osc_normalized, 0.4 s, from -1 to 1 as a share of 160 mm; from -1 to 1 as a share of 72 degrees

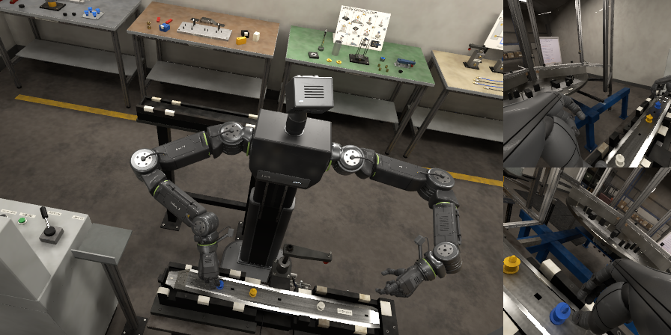R 490 -161 197, 5 17 -98, 97 22 9, 16, tips 12 24 105, 19 52 106, 5 54 105, -9 36 49, -18 34 45. L 458 330 342, -14 -64 -76, -90 40 -17, 41, tips 13 -3 98, 13 -76 99, 5 -37 62, -8 -33 55, -18 -33 50. Base. Camera 978 -84 1287, -68 -3 -73, -16 98 11

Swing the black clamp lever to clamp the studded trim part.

[0.302, -0.534, 0.047, 0.144, -0.041, -0.218, -0.13, 0.000, -0.053, 0.000, 0.004, 0.050, 0.008, 0.000, 0.052, 0.000, 0.000, -0.010, 0.019, 0.000, -0.001, 0.010, -0.001, -0.003, 0.001, 0.000, 0.000, 0.000, 0.00, 0.000, 0.000, 0.000, 0.000, 0.000, 0.000, 0.000, 0.000, 0.000, 0.000, 0.000, 0.000, 0.000, 0.000, 0.000, 0.000, 0.000, 0.000]
